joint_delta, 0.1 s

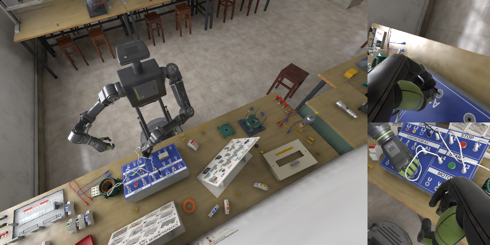R joints -14 52 43 118 101 -97 12, 297 -350 991, -27 55 -79, 95 29 -12, 12, tips 17 28 107, 17 66 108, 7 44 74, -10 40 66, -21 39 59. L joints 58 1 -67 83 67 -71 -55, 430 -157 871, 33 -7 -94, 46 88 10, 0, tips 16 -46 123, 22 -64 126, 4 -50 125, -12 -51 122, -28 -53 109. Torso joints 412. Base. Camera 942 -69 2018, -48 18 -86, 43 90 -4

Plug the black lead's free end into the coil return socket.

R501501499498500500499501i500500500m500500500r500500500l500500500 L497497498486499505490500t501484493i499514495m500504498r500500500 B500500500
